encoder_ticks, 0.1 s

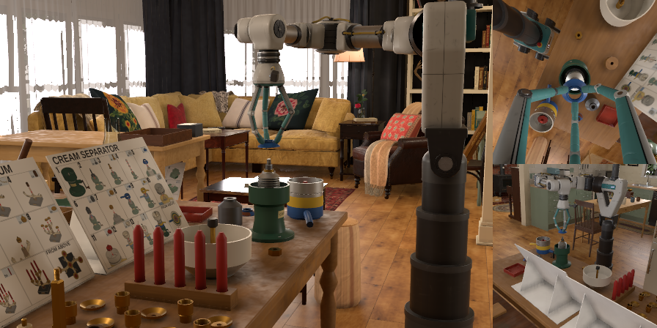R joints 93 42 -90 107 -88 91 -109, 452 -102 268, 0 0 -100, 99 -10 0, 30, tips 0 -21 199, 19 11 199, -18 11 199. Torso joints 412. Base. Camera 63 1535 457, 26 -95 -15, -96 -26 -1
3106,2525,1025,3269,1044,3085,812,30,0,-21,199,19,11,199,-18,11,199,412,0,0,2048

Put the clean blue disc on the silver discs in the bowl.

3056,2526,1002,3269,994,3042,813,15,0,-11,196,3,3,194,-4,2,194,412,0,0,2048
